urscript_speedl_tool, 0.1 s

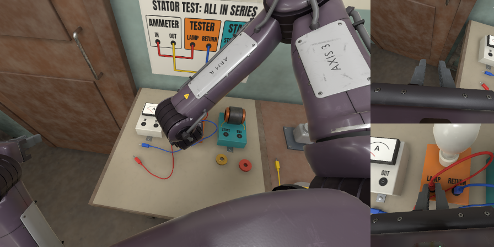R -4 528 361, -3 79 62, 100 -1 6, 11. L -406 391 229, -8 64 76, 99 -1 11, 24. Base. Head -21 54. Camera 597, 0 81 58, 100 0 0

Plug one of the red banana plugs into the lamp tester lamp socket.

speedl(in_tool([0.000, 0.000, 0.000, 0.00, 0.00, 0.00]), a=5) # right
rq_move(200) # right
speedl(in_tool([0.000, 0.000, 0.000, 0.00, 0.00, 0.00]), a=5) # left
rq_move(200) # left
set_base([0.000, 0.000, 0.00])
set_head([0.00, 0.00])
